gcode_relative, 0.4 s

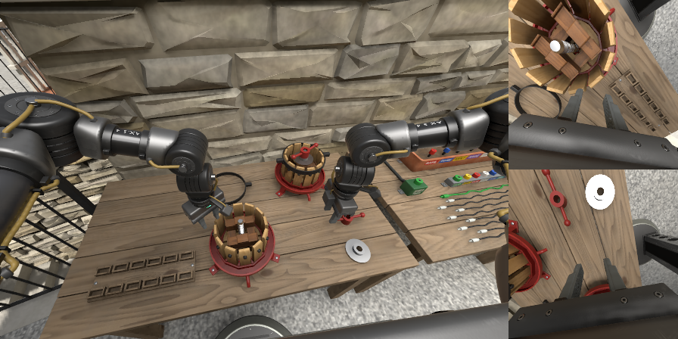R 430 -300 207, -1 0 -100, -100 3 1, 38. L 450 96 213, 0 0 -100, -61 79 0, 38. Base. Camera 130 -9 773, 68 -8 -73, -12 -99 0

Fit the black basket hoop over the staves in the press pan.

T1 G91 G1 X24.8 Y39.5 Z-3.3 A-0.2 B-0.1 C-28.7 S37.7
T2 G91 G1 X17.1 Y12.8 Z-1.7 A0.1 B0.2 C37.4 S37.9
